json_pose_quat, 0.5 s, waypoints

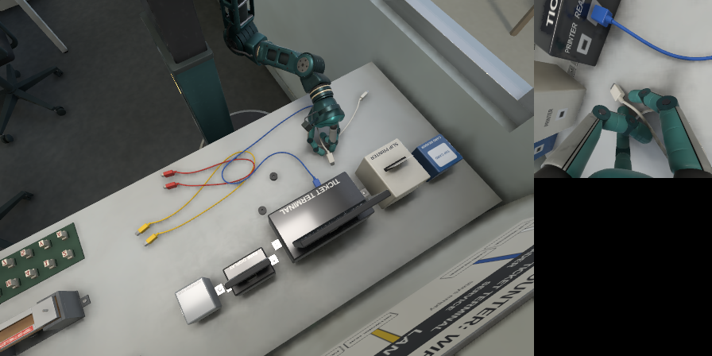R 120 -406 21, -15 -56 -82, 7 82 -57, 27, tips 0 29 106, 16 9 153, -16 9 152. Base. Camera -203 -677 798, 15 34 -93, 87 -50 -5
{"arm": {"position": [0.120, -0.406, 0.021], "rotation": [0.064, -0.054, -0.951, 0.296], "gripper": 0.027, "thumb": [0.000, 0.029, 0.106], "index": [0.016, 0.009, 0.153], "middle": [-0.016, 0.009, 0.152]}, "base": [0.000, 0.000, 0.000]}

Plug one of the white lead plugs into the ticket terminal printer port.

{"arm": {"position": [0.116, -0.411, 0.030], "rotation": [0.015, -0.050, -0.966, 0.251], "index": [0.016, 0.009, 0.152]}}
